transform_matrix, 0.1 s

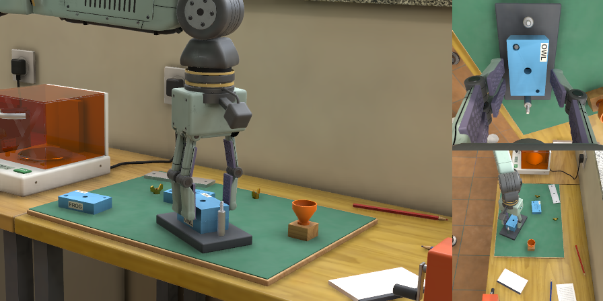R 672 -41 61, 0 0 -100, 98 -19 0, 56. Camera 52 -766 346, 65 72 -22, 75 -66 3
matrix: 0.192 0.981 0.005 0.672 0.981 -0.192 0.004 -0.041 0.005 0.004 -1.000 0.061; gripper: 0.056

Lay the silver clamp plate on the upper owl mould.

matrix: 0.188 0.982 0.005 0.674 0.982 -0.188 0.004 -0.040 0.005 0.004 -1.000 0.071
